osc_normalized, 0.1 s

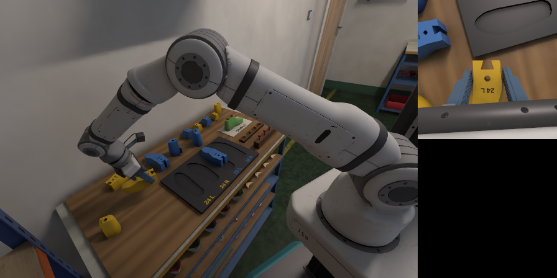R 465 -456 106, -41 -7 -91, -16 99 0, 44. Base. Camera 462 78 589, -34 -74 -58, -88 47 -8

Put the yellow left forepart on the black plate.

[-0.084, 0.046, -0.009, -0.004, -0.001, -0.207, 0.48, 0.000, 0.000, 0.000]
